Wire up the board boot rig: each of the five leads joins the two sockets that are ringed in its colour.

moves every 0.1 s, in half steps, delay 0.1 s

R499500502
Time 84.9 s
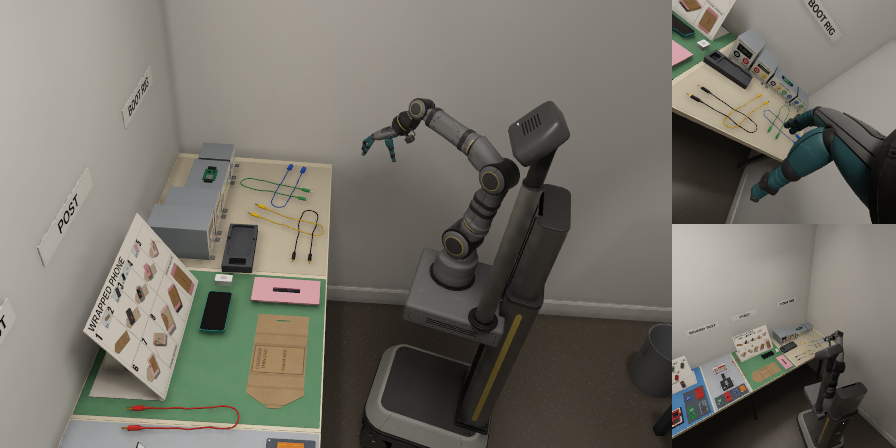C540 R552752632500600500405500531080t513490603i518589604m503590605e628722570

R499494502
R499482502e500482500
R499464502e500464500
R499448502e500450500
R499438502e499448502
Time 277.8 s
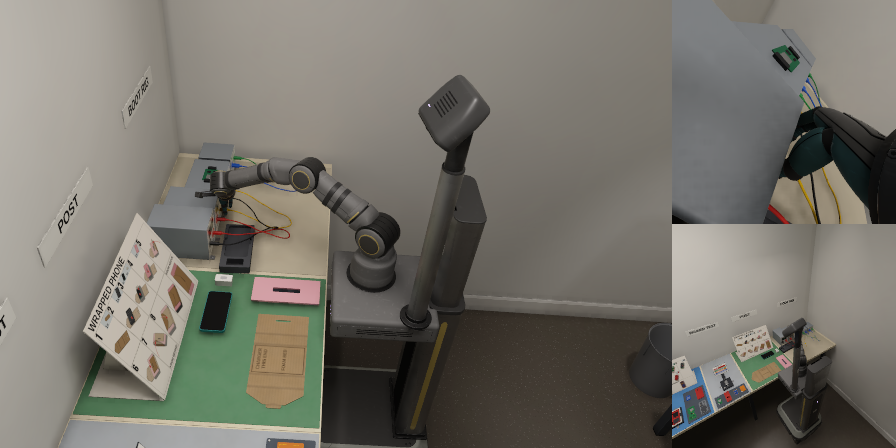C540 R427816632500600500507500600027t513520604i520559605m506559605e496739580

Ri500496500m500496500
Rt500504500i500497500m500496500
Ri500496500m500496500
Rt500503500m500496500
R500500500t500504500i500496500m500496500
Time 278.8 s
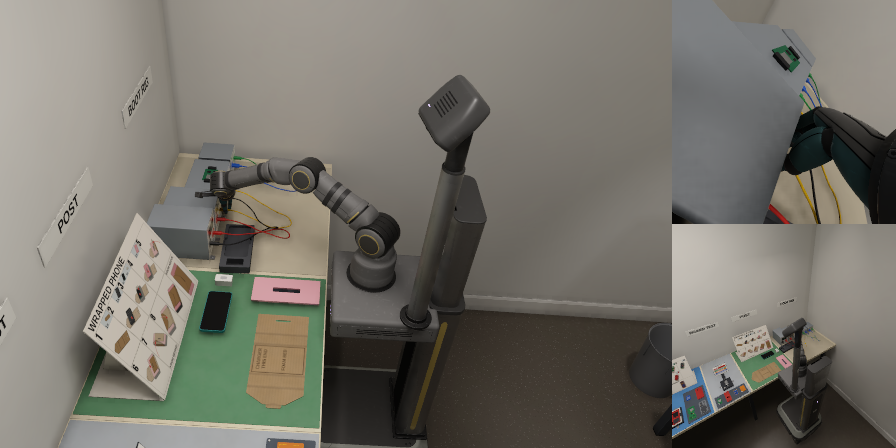C540 R427816632500600500507500600009t513526604i520549605m506547605e496739580

Rt500505499i499499499m499499499
Rt501511497i499497498m499496498
Rt501517494i498494497m499493496
Rt501511497i499496499m500495498
hold
Ri499495498
hold
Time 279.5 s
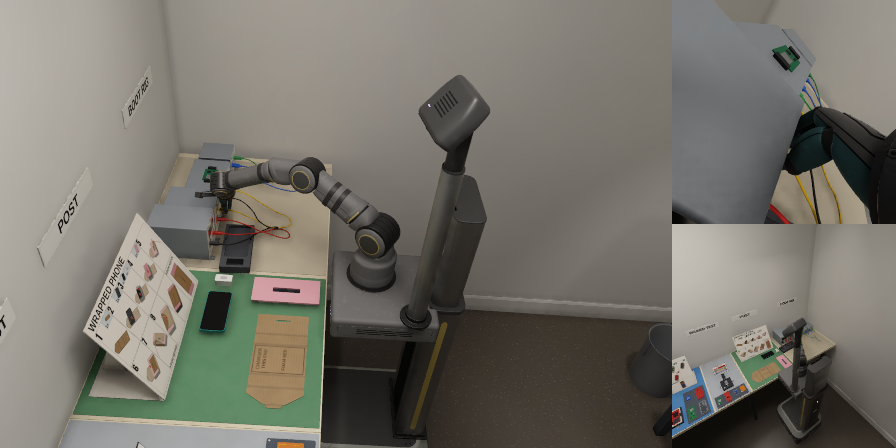C540 R427817632500600500507500600006t513528604i520548605m505546605e496739580

hold
R502500501
R504500500
hold
R506500502
Rt501513496i499494498m499494497
Rt501514495i499493498m499493497
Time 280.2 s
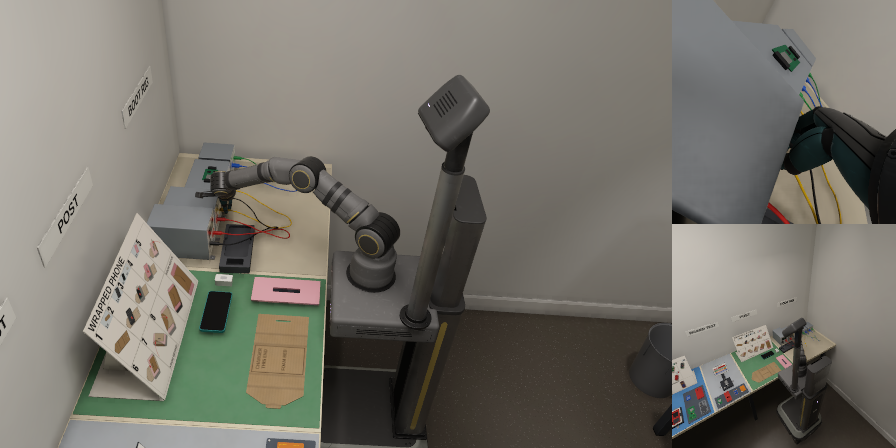C540 R427817632500600500507500600006t514529604i520548605m505546605e496738580

R504500500t501516494m499492496
Ri499492497
hold
Rt501515495
Rt500509497i498497499m500498498
Rt499499500i499505500m500507500
Rt499491500i500511500m500513500
Rt499490500i500511500m500513500
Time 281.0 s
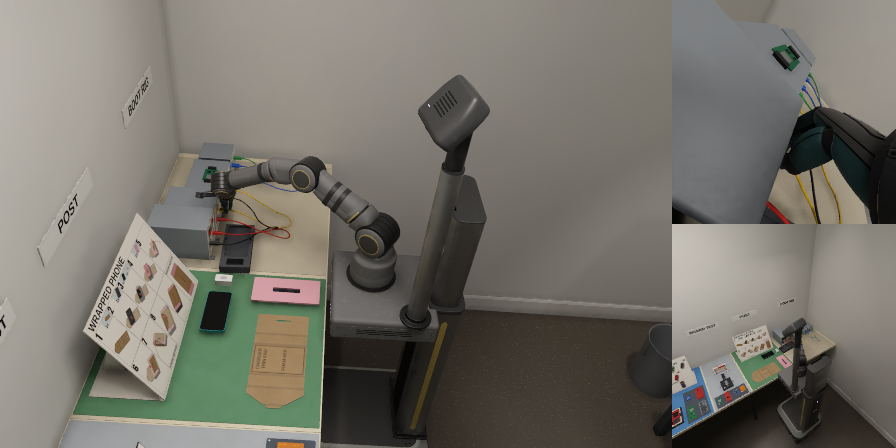C540 R428817632500600500507500600013t513526604i520553605m505552605e496738580

Rt499491500i500507500m500508500
Rt500496500
Rt500499500
R502496501
R507484500
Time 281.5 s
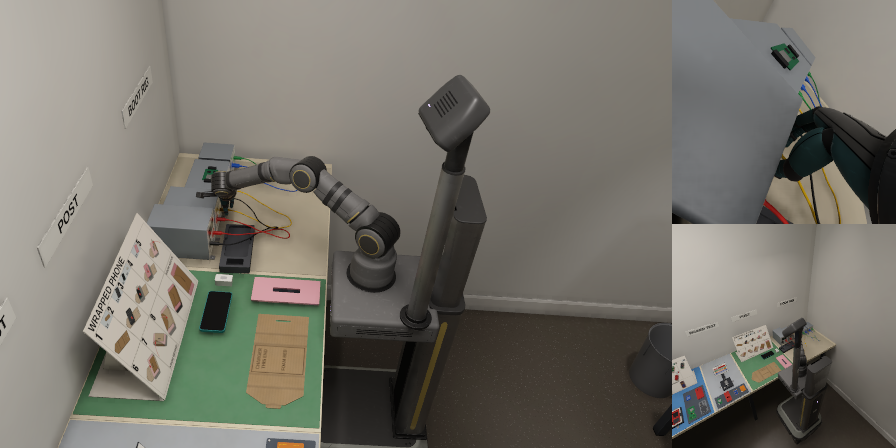C540 R428816632500600500507500600029t513519604i520560605m505560605e496738580

R514468500501500503500
R529456499500500507500
R540452500500500514500
R542456501500500514500
R536464499501500513500
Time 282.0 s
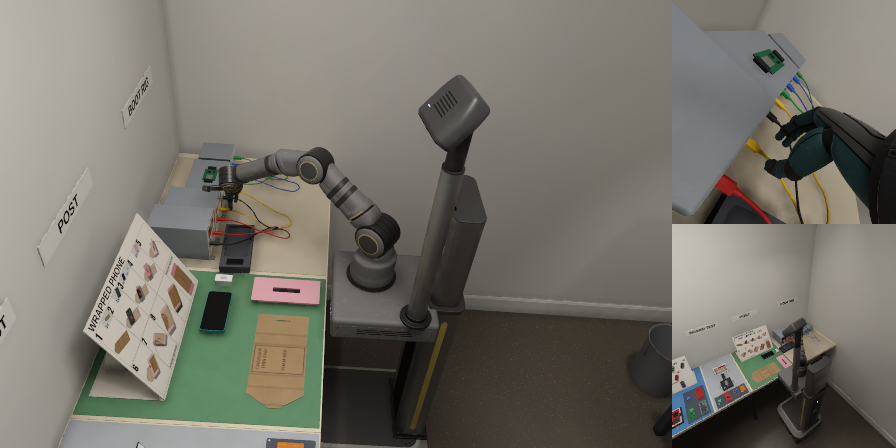C540 R434808632493600500507500600029t513519604i520560605m505560605e503726579

R522478499500500507500
hold
hold
hold
B500499500
B500494500
